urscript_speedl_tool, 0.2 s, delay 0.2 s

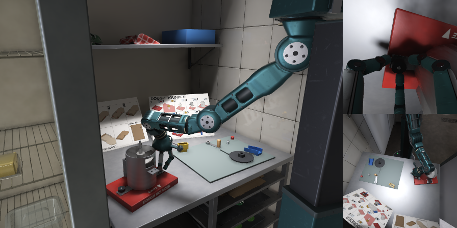R -58 545 947, -11 99 -7, -85 -14 -51, 39, tips 0 -28 152, 24 14 152, -24 14 152. Base. Camera 601, 0 29 96, 100 1 0

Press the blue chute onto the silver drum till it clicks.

speedl(in_tool([-0.021, -0.169, -0.036, 0.06, 0.08, 0.03]), a=5)
rq_move(141)
set_thumb([0.000, 0.000, 0.000])
set_index([0.000, 0.000, 0.000])
set_middle([0.000, 0.000, 0.000])
set_base([0.000, 0.000, 0.00])
